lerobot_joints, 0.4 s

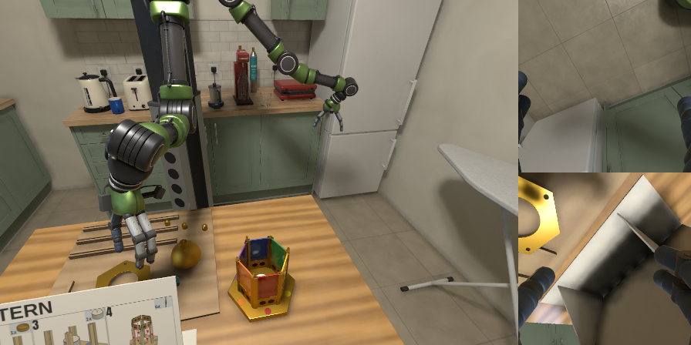R joints 67 15 93 -31 -109 -54, 241 -720 1059, 17 -37 -91, 93 -24 27, 88, tips 0 -54 146, 12 51 147, -12 51 147. L joints 18 37 40 -13 -116 -19, 567 399 953, 0 0 -100, -100 0 0, 126, tips 0 75 145, 12 -74 147, -12 -74 147. Torso joints 821. Base. Camera 601 -964 1484, -26 80 -54, 95 31 1
{"right_j1.pos": 66.6, "right_j2.pos": 15.2, "right_j3.pos": 93.0, "right_j4.pos": -31.0, "right_j5.pos": -109.5, "right_j6.pos": -53.8, "right_grip.pos": 70, "right_thumb_x.pos": 0.0, "right_thumb_y.pos": -53.8, "right_thumb_z.pos": 146.0, "right_index_x.pos": 11.5, "right_index_y.pos": 50.8, "right_index_z.pos": 146.6, "right_middle_x.pos": -11.5, "right_middle_y.pos": 51.2, "right_middle_z.pos": 146.7, "left_j1.pos": 17.8, "left_j2.pos": 37.4, "left_j3.pos": 40.2, "left_j4.pos": -12.6, "left_j5.pos": -115.6, "left_j6.pos": -19.4, "left_grip.pos": 100, "left_thumb_x.pos": 0.0, "left_thumb_y.pos": 75.2, "left_thumb_z.pos": 145.4, "left_index_x.pos": 11.5, "left_index_y.pos": -74.1, "left_index_z.pos": 146.5, "left_middle_x.pos": -11.5, "left_middle_y.pos": -74.1, "left_middle_z.pos": 146.5, "t1.pos": 820.9, "forward.pos": 0.0, "left.pos": 0.0, "turn_left.pos": 0.0}

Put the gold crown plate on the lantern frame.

{"right_j1.pos": 74.9, "right_j2.pos": 16.7, "right_j3.pos": 77.1, "right_j4.pos": -35.5, "right_j5.pos": -108.3, "right_j6.pos": -59.3, "right_grip.pos": 40, "right_thumb_x.pos": 0.0, "right_thumb_y.pos": -35.0, "right_thumb_z.pos": 131.3, "right_index_x.pos": 11.5, "right_index_y.pos": 29.8, "right_index_z.pos": 130.6, "right_middle_x.pos": -11.5, "right_middle_y.pos": 30.8, "right_middle_z.pos": 130.4, "left_j1.pos": 17.8, "left_j2.pos": 37.4, "left_j3.pos": 40.1, "left_j4.pos": -12.6, "left_j5.pos": -115.5, "left_j6.pos": -19.3, "left_grip.pos": 100, "left_thumb_x.pos": 0.0, "left_thumb_y.pos": 75.2, "left_thumb_z.pos": 145.4, "left_index_x.pos": 11.5, "left_index_y.pos": -74.1, "left_index_z.pos": 146.5, "left_middle_x.pos": -11.5, "left_middle_y.pos": -74.1, "left_middle_z.pos": 146.5, "t1.pos": 820.9, "forward.pos": -0.1, "left.pos": -0.1, "turn_left.pos": 0.0}
